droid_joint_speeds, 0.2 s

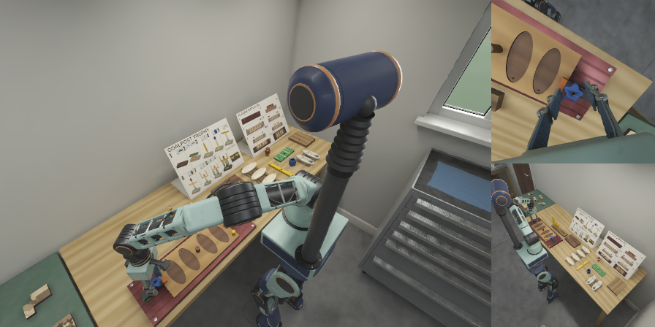R joints -88 57 -42 82 42 58 173, 298 516 78, 0 0 -100, -69 72 0, 55. Torso joints 434. Base. Camera -179 559 942, 51 -56 -65, -74 -67 0

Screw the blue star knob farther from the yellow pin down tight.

[0.10, -0.07, 0.16, 0.01, -0.11, -0.06, -0.61, 0.60, 0.000, 0.000, 0.000, 0.00]
